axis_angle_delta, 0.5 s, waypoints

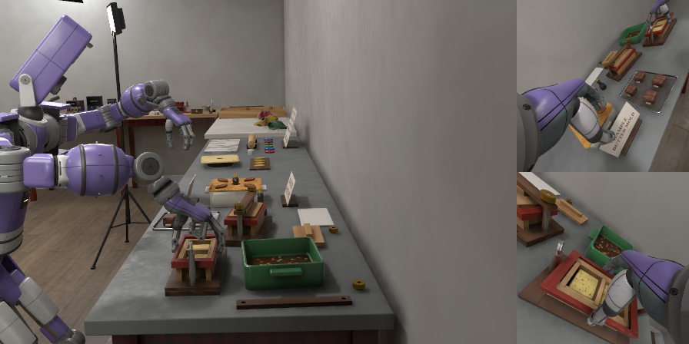R 600 -353 69, 0 -1 -100, 100 -2 0, 90, tips 14 -5 124, 24 99 125, 6 100 125, -10 43 56. L 470 284 218, -1 -1 -100, -85 52 0, 51, tips 15 -13 125, 24 -80 125, 7 -79 125, -10 -40 66. Base. Camera 758 -1531 490, -1 98 -20, 100 0 -3

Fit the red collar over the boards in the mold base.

right position: 0.0 0.0 1.5; rotation: -0.01 0.95 -0.30 0.2; gripper: 9.6; thumb: 0.0 -0.6 -0.1; index: 0.0 0.4 0.0; middle: 0.0 0.5 0.0; ring: 0.0 -0.1 0.1
left position: 7.1 -4.5 -1.7; rotation: 0.02 0.02 1.00 10.6; gripper: 3.5; thumb: 0.0 -0.8 0.0; index: 0.0 0.8 0.0; middle: 0.0 0.7 0.0; ring: 0.0 0.0 0.0
base: 0.0 0.0 0.0
